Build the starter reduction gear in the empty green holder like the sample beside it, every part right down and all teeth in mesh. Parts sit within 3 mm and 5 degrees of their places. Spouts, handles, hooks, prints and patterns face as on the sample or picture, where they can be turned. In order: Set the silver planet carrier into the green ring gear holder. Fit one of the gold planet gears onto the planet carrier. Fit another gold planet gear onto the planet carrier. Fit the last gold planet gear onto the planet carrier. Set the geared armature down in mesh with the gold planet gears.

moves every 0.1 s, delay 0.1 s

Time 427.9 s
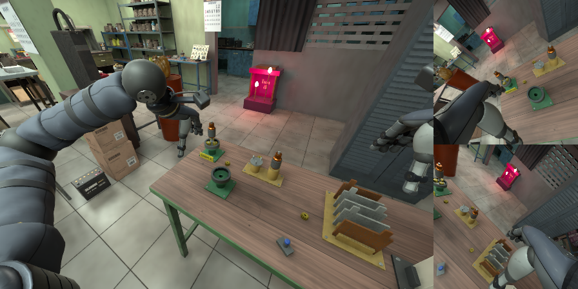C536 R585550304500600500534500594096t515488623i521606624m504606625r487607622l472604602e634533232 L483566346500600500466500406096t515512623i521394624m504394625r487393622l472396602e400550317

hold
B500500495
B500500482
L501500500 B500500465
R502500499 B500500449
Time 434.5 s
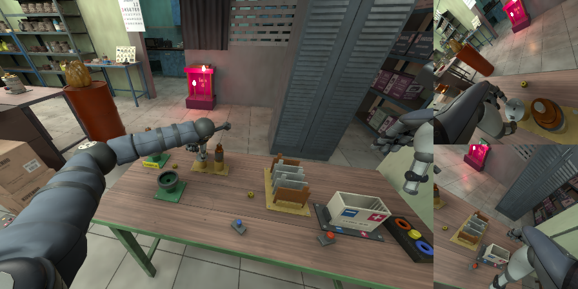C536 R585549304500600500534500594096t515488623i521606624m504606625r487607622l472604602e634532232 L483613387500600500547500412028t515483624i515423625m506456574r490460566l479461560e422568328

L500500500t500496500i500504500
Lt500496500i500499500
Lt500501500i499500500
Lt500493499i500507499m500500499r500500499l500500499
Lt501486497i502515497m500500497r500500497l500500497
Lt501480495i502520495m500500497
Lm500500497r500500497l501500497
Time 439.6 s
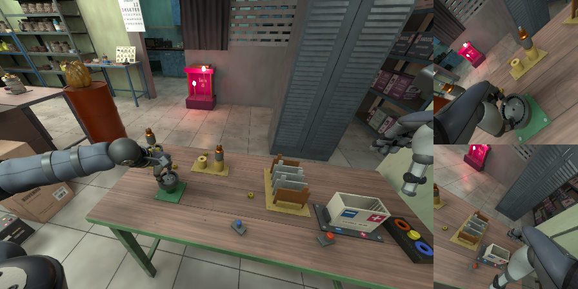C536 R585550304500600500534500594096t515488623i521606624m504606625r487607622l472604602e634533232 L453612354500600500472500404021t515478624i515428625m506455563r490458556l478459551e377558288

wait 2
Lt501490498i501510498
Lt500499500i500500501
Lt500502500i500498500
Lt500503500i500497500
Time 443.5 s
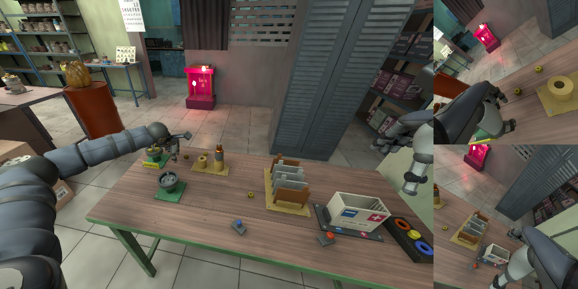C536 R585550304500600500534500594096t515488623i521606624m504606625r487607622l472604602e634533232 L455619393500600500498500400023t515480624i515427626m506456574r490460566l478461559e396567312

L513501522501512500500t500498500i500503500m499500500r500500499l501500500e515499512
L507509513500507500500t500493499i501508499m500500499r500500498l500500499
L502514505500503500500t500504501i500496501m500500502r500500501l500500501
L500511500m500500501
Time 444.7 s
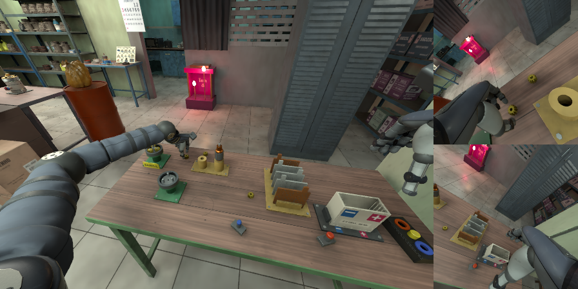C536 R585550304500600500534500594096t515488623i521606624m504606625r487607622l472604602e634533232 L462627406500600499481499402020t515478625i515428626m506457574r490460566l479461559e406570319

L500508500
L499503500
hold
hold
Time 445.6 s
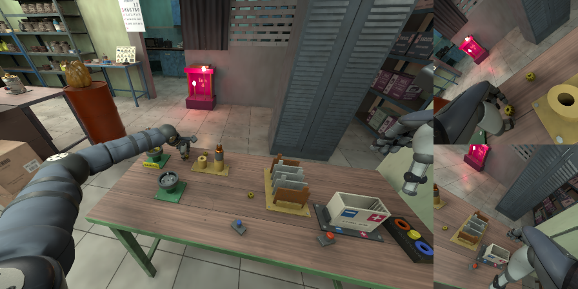C536 R585550304500600500534500594096t515488623i521606624m504606625r487607622l472604602e634533232 L463630406500600500480500402017t515475625i515430626m506457574r490460566l479461559e407571320

Lt500495500i500506500
Lt500495500i500505500
Lt499500500i500501500
Lt500493498i501508498m500500499r500500499l500500499
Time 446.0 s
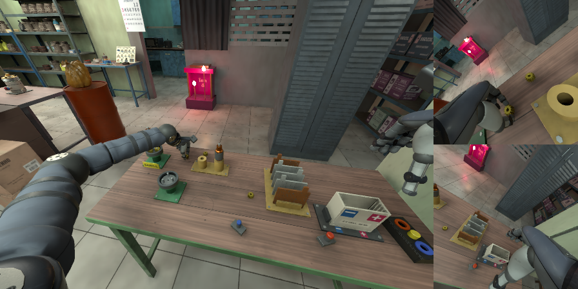C536 R585550304500600500534500594096t515488623i521606624m504606625r487607622l472604602e634533232 L463629406500600500479500402010t515471625i515435626m506457574r490460566l479461559e407571320

Lt501486495i502514495m500500497r500500497l500500497
Lt502481493i502519493
Lt502482494m500500497r500500497l501500497
Lt502482494m500500497r500500497
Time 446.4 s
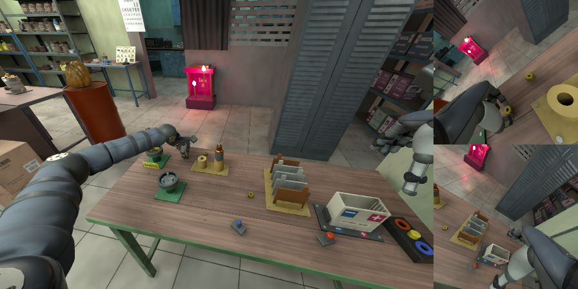C536 R585550304500600500534500594096t515488623i521606624m504606625r487607622l472604602e634533232 L463630406500600500479500402008t515469624i515437625m506456571r490460563l479460557e407571320

Lm500500497r500500497l501499498
Lm500500497r500500497l500500498
hold
L500498500m500500497r500499497l500500498
L500490499
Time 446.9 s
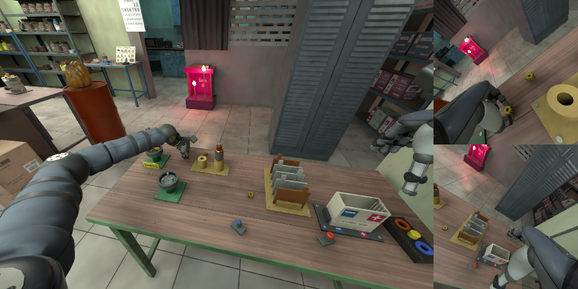C536 R585550304500600500534500594096t515488623i521606624m504606625r487607622l472604602e634533232 L463630406500600500479500402008t515469624i515437625m506456567r490460560l479460554e407571320

L499480495501498500500m500500497l500499498
L497472484500495500500m500499498r499499498
L495468473500493500500
L493469464500490500500
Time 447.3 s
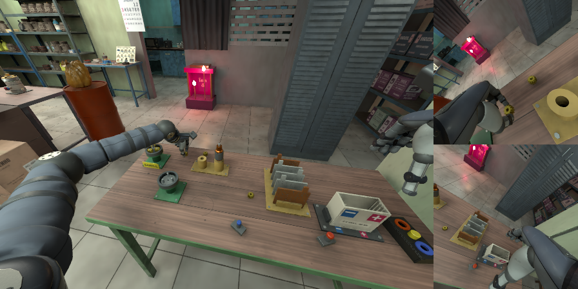C536 R585550304500600500534500594096t515488623i521606624m504606625r487607622l472604602e634533232 L462622403500600500482500402008t515469624i515437625m506456564r490459557l479459552e404569318

L492472459500489500500m500499499r500498499l500499499
L492476457499488500500e480487484
L492479456499488500500
L491482454499488500500
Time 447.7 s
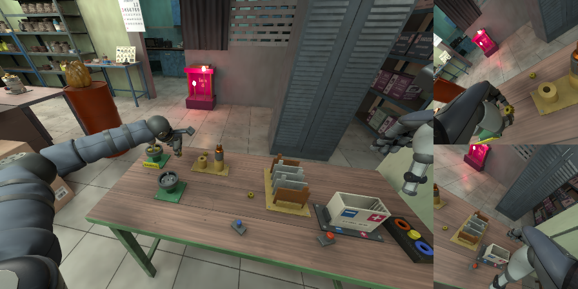C536 R585550304500600500534500594096t515488623i521606624m504606625r487607622l472604602e634533232 L459610386500600501498501400009t515469624i515437625m506455563r490457556l478458551e394563311

L491485453499489500500
L492491455499490500500
L493497459499492500500
L495505472499495500500
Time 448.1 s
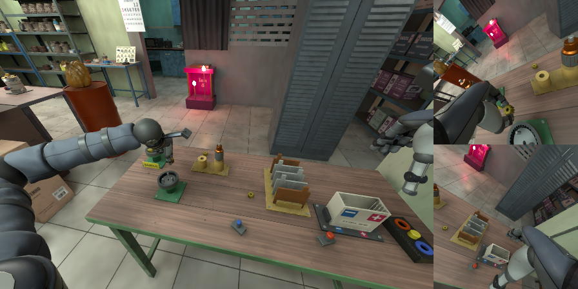C536 R585550304500600500534500594096t515488623i521606624m504606625r487607622l472604602e634533233 L455603366500600501515501401009t515469624i515437625m506455563r490457556l478458550e387560303

L497511486499497500500
L499510495
hold
hold
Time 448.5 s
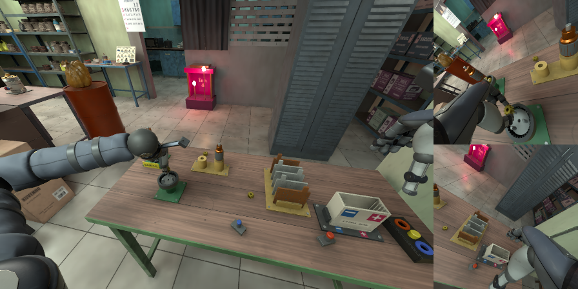C536 R585550304500600500534500594096t515488623i521606624m504606625r487607622l472604602e634533232 L454606358500600501520500402009t515469624i515437625m506455563r490457556l478458550e384561300

hold
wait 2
L500503500
L500506500
L500508499
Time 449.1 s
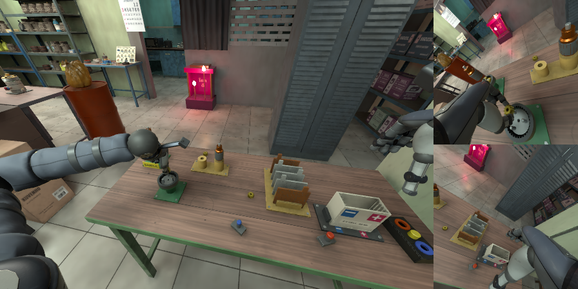C536 R585550304500600500534500594096t515488623i521606624m504606625r487607622l472604602e634533232 L454607358500600500520500402009t515469624i515437625m506455563r490457556l478458550e384561300

L500508499
L500508500
L500506500
L500504500
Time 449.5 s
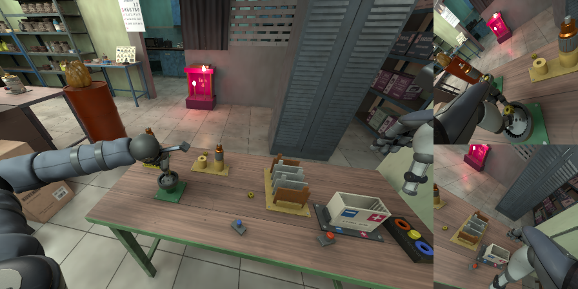C536 R585550304500600500534500594096t515488623i521606624m504606625r487607622l472604602e634533232 L454610358500600500520500402009t515469624i515437625m506455563r490457556l478458550e385561300

hold
hold
Lt501491498i502509498
Lt500500499i500501500
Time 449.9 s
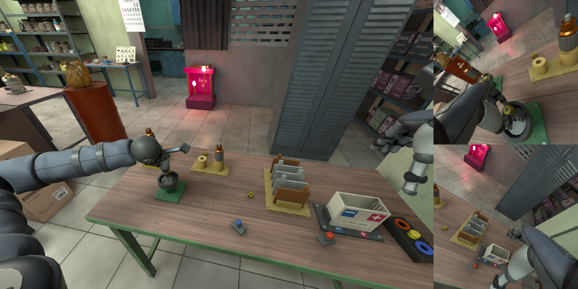C536 R585550304500600500534500594096t515488623i521606624m504606625r487607622l472604602e634533233 L454611359500600500520500402009t515469624i515437625m506455563r490457556l478458550e384562300

Lt500501500i500498500
Lt500502500i500497500
Lt500503500i500496500
L500500500t500505500i500494500m500500502r500501502l500501501
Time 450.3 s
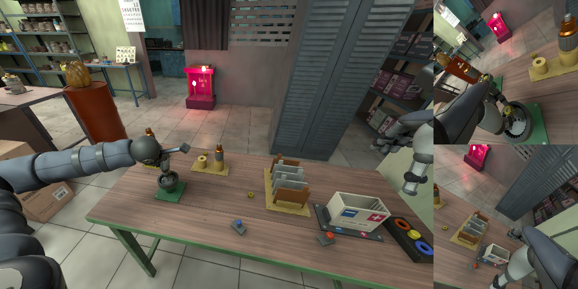C536 R585550304500600500534500594096t515488623i521606624m504606625r487607622l472604602e634533232 L454611359500600500520500402012t515472624i515435625m506455563r490457556l478458550e384562300

Lt500505500i499493500m500501506r500504504l501502505
Lr500501505l500501504
L500500500i500498500m500500506r500501503l501502504
Lm500500502r500499504l501501504
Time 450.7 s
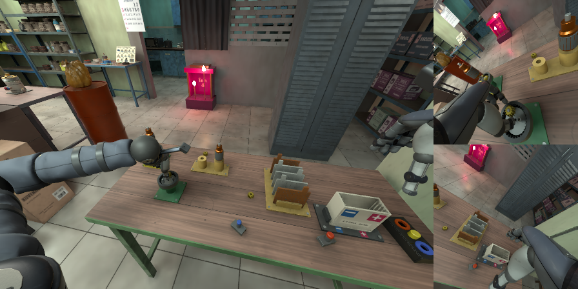C536 R585550304500600500534500594096t515488623i521606624m504606625r487607622l472604602e634533232 L454611358500600500520500402020t515477624i515428625m506456568r490459559l478460554e385562300

L500496499i500501500m500500502r500500504l501501504
L500489500m500500502
L501482501r500500502
L502476503500501500500m500500502l500500501
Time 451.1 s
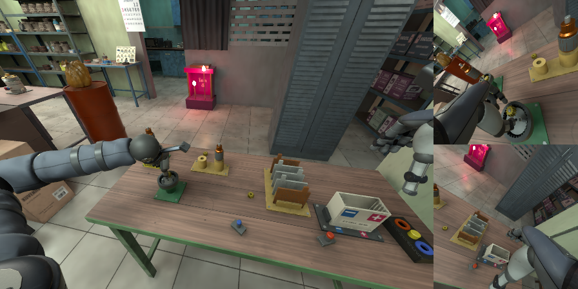C536 R585550304500600500534500594096t515488623i521606624m504606625r487607622l472604602e634533232 L454609358500600500520500402021t515478624i515428625m506456571r490459564l479461559e384561300

L506478510500506501500m500500502r500501501
L513488522500511501500r500501501e510497513
L518497529500515500500m500500501e512498515
L519502530500517500500m500501501
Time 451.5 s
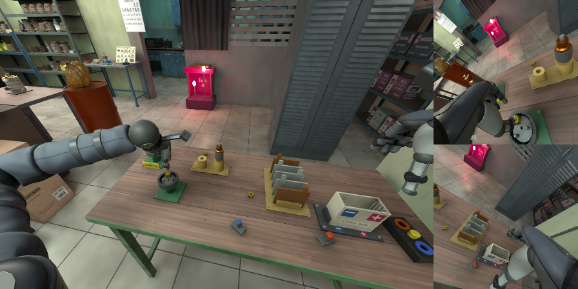C536 R585550304500600500534500594096t515488623i521606624m504606625r487607622l472604602e634533233 L457601363500600500512500401021t515478624i515428625m506456573r490460566l479461560e387560304

L518504528500518500500
L517504526500518499500
L516505525501518499500
L515506525501518500500
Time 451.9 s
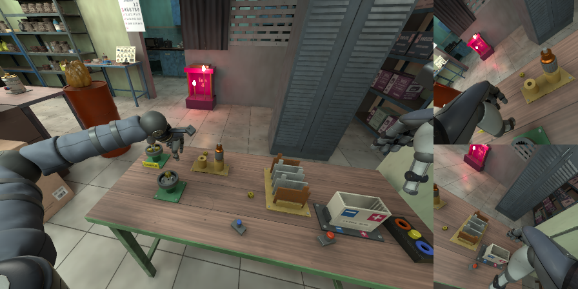C536 R585549304500600500534500594096t515488623i521606624m504606625r487607622l472604602e634532232 L465602376500600499485499401020t515478624i515428625m506457574r490460566l479461560e392560309

L515507524500517500500
L515507523500517499500
L514507523501518499500
L514507524501518500500
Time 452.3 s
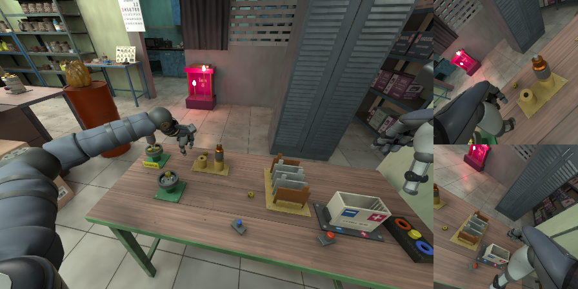C536 R585549304500600500534500594096t515488623i521606624m504606625r487607622l472604602e634532232 L472605386500600499460499409020t515478624i515428625m507457574r490460566l479461560e398563315

L515508524500517500500
L515509524500517500500
L515510524501518500500
L516512525501518500500
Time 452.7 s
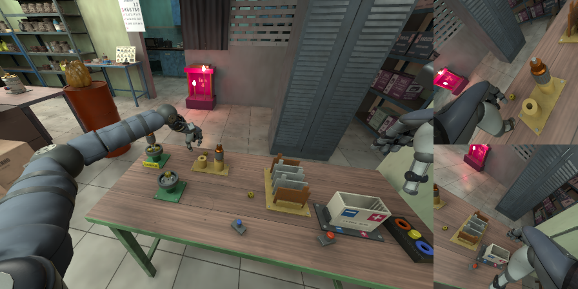C536 R585549304500600500534500594096t515488623i521606624m504606625r487607622l472604602e634532232 L478608397500600499437499422020t515478624i515428625m507457574r490460566l479461560e408565321

L516514527501518500500
L517517528501517500500
L514521522501514500500
L507522512501509500500
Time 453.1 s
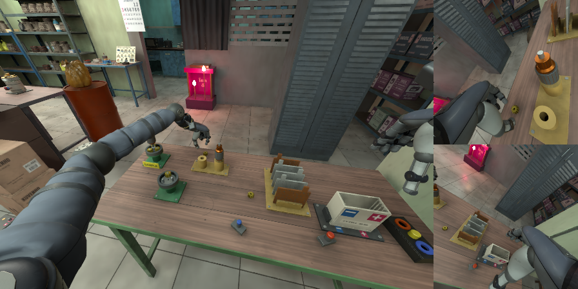C536 R585549304500600500534500594096t515488623i521606624m504606625r487607622l472604602e634532232 L485615408500600500419500442020t515478624i515428625m507457574r490460566l479461560e424569329

L501517504
hold
L499501501
hold
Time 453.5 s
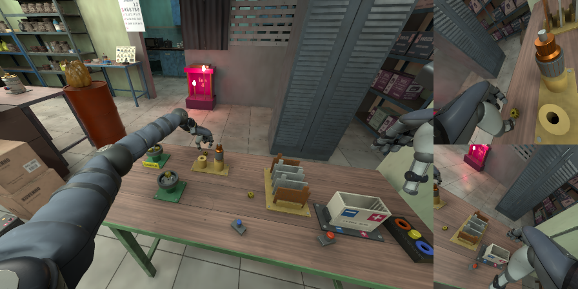C536 R585549304500600500534500594096t515488623i521606624m504606625r487607622l472604602e634532232 L487622412500600500414500449020t515478624i515428625m507457574r490460566l479461560e432572330

hold
hold
hold
hold
hold
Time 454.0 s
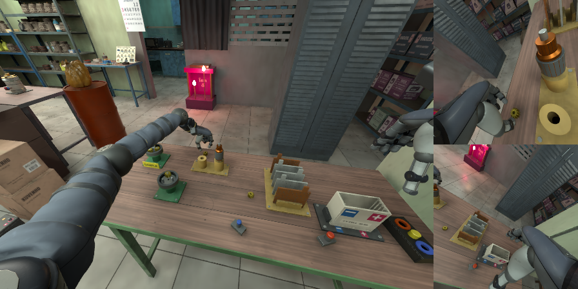C536 R585549304500600500534500594096t515488623i521606624m504606625r487607622l472604602e634532232 L487621412500600500414500448020t515478624i515428625m507457574r490460566l479461560e432572330

L500509500e502501501
L499518500e504504501
L499519500499501500500
L500514500
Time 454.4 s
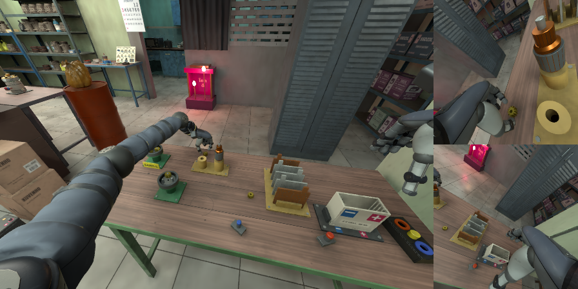C536 R585550304500600500534500594096t515488623i521606624m504606625r487607622l472604602e634533232 L487627412500600500414500449020t515478624i515428625m507457574r490460566l479461560e432573330

L500507500
L500502500
hold
hold
hold
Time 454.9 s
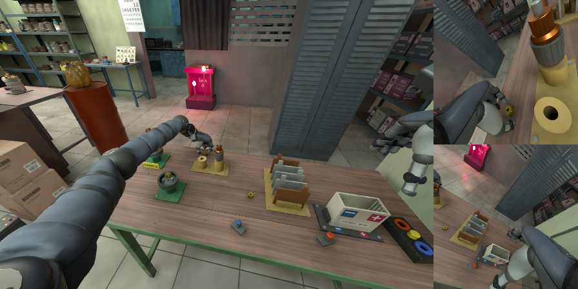C536 R585550304500600500534500594096t515488623i521606624m504606625r487607622l472604602e634533232 L487630412500600500414500449020t515478624i515428625m507457574r490460566l479461560e434575330

L501500499t500496500i500504500
L501500499
Lt500496500
L500500500t500497500i500504500
Lt500497500
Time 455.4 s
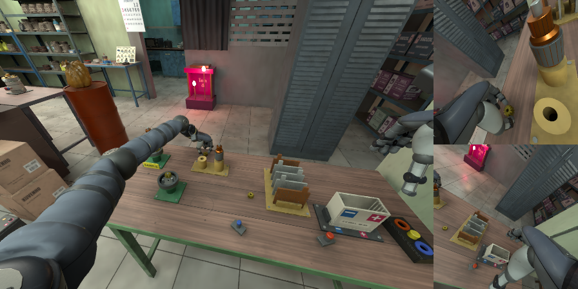C536 R585550304500600500534500594096t515488623i521606624m504606625r487607622l472604602e634533232 L487630412500600500414500449014t515473624i515432625m507457574r490460566l479461560e434575330

Lt500497500i500504500
Lt500497500i500504500
Lt500501500i500501500
Lt500494498i501506498m500500499r500500499l500500499
Lt501486496i502513496m500500497r500500497l501500497
Lt502482495i503516495
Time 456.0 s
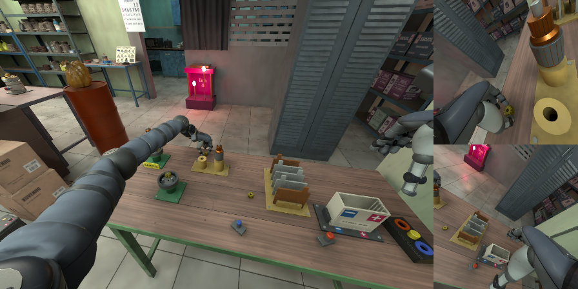C536 R585550304500600500534500594096t515488623i521606624m504606625r487607622l472604602e634533232 L487630412500600500414500449011t515472624i515436625m507457574r490460566l479461559e434575330

Lm500500497r500500497l501499497
Li502516495m500500497r500500497l501500497
Lm500500497r500500497l500500498
L500498500m500500497r500500497l500500498
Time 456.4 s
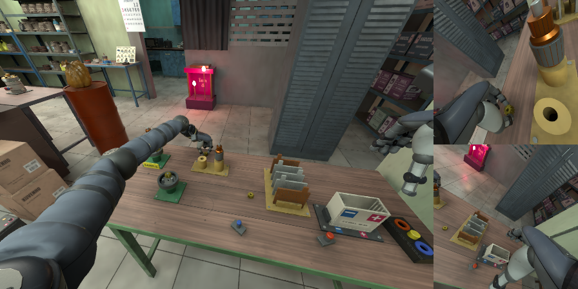C536 R585550304500600500534500594096t515488623i521606624m504606625r487607622l472604602e634533232 L487630412500600500414500449008t515470624i516436625m507457570r490460562l479461555e434575330

L500488499500499500500
L498476497500497500500t502483495m500500497r500499497l500499498
L494465488501493500500
L489459477500489500500m500500497l500499498
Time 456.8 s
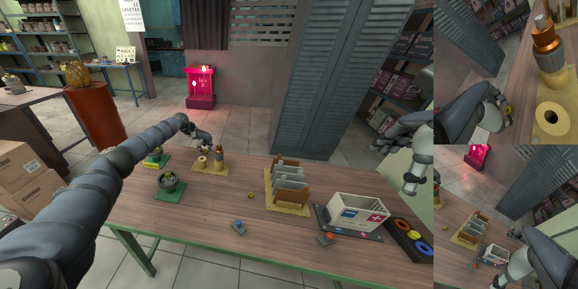C536 R585550304500600500534500594096t515488623i521606624m504606625r487607622l472604602e634533232 L487625411500600500415500447008t515470624i515437625m507457567r491460558l479460553e431573330

L484462467500486500500m500499498r499499499l500499499
L481469460500485500500e449482478
L480477455499484500500e452482475
L480481453499484500500m500499499r500498499l500499499
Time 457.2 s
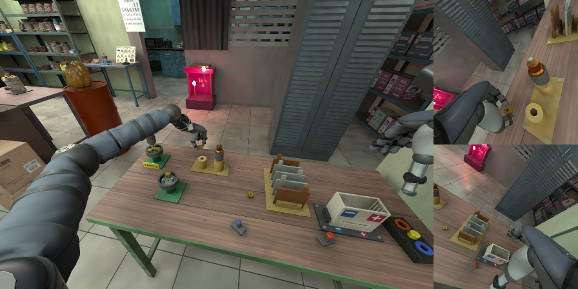C536 R585550304500600500534500594096t515488623i521606624m504606625r487607622l472604602e634533232 L481609398500600501427500432008t515469624i515436625m507456564r490459557l478459551e410566323

L479485452499484500500
L478488451499483500500
L477492450499484500500
L477496450499485500500
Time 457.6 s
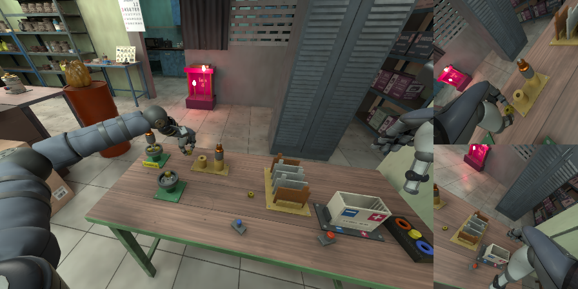C536 R585549304500600500534500594096t515488623i521606624m504606625r487607622l472604602e634532233 L471601378500600501446500416009t515469624i515436625m507455563r490457556l478458551e393560310

L478501452499486500500
L480506456499488500500
L486512468499492500500
L492515483499495500500
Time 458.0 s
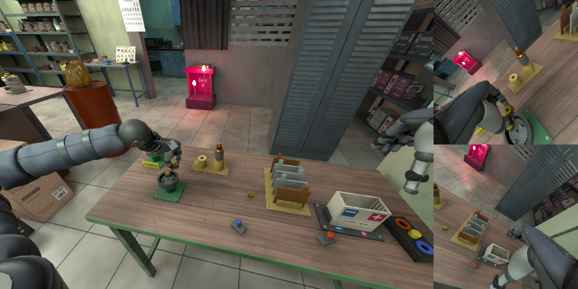C536 R585549304500600500534500594096t515488623i521606624m504606625r487607622l472604602e634532233 L462602357500600501465501406009t515469624i515436625m507455563r490457556l478458551e381558296

L497511494
hold
L500501500
hold
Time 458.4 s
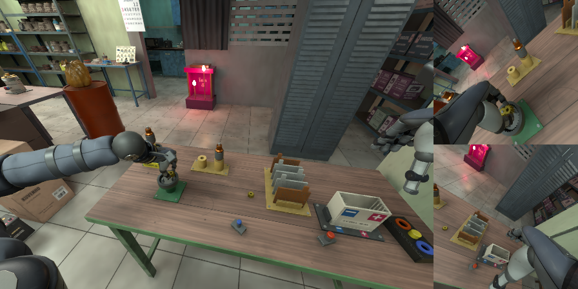C536 R585549304500600500534500594096t515488623i521606624m504606625r487607622l472604602e634532232 L460606352500600500469500405009t515469624i515436625m507455563r490457556l478458551e379558292

hold
hold
L500503500
L500506499
